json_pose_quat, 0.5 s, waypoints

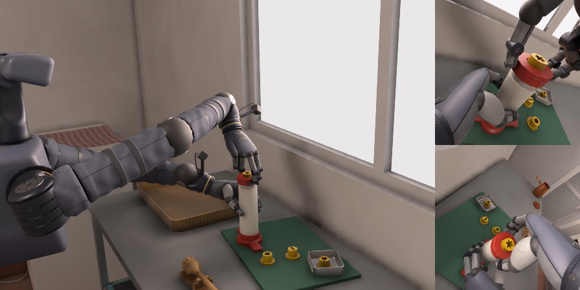R 638 -86 216, 1 0 -100, 3 -100 0, 57, tips 14 8 124, 24 80 125, 6 80 125, -10 43 55, -22 42 51. L 640 -87 116, 15 -85 -50, -99 -17 0, 44, tips 16 -15 124, 24 -72 125, 6 -75 125, -10 -43 56, -22 -42 51. Base. Camera 12 -1266 725, 39 87 -29, 90 -43 -5
{"right": {"position": [0.638, -0.086, 0.216], "rotation": [0.001, 1.000, 0.013, 0.003], "gripper": 0.057, "thumb": [0.014, 0.008, 0.124], "index": [0.024, 0.080, 0.125], "middle": [0.006, 0.080, 0.125], "ring": [-0.010, 0.043, 0.055], "little": [-0.022, 0.042, 0.051]}, "left": {"position": [0.640, -0.087, 0.116], "rotation": [0.322, 0.662, -0.558, 0.383], "gripper": 0.044, "thumb": [0.016, -0.015, 0.124], "index": [0.024, -0.072, 0.125], "middle": [0.006, -0.075, 0.125], "ring": [-0.010, -0.043, 0.056], "little": [-0.022, -0.042, 0.051]}, "base": [0.000, 0.000, 0.000]}

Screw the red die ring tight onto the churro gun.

{"right": {"position": [0.639, -0.086, 0.215], "rotation": [-0.002, 0.951, 0.308, -0.001], "gripper": 0.066, "thumb": [0.015, 0.006, 0.124], "index": [0.024, 0.086, 0.125], "middle": [0.006, 0.086, 0.125], "ring": [-0.010, 0.041, 0.061], "little": [-0.022, 0.040, 0.056]}, "left": {"position": [0.641, -0.086, 0.112], "rotation": [0.323, 0.664, -0.556, 0.382], "gripper": 0.029, "thumb": [0.019, -0.061, 0.107], "index": [0.021, -0.050, 0.118], "middle": [0.005, -0.053, 0.118], "ring": [-0.010, -0.043, 0.055]}}
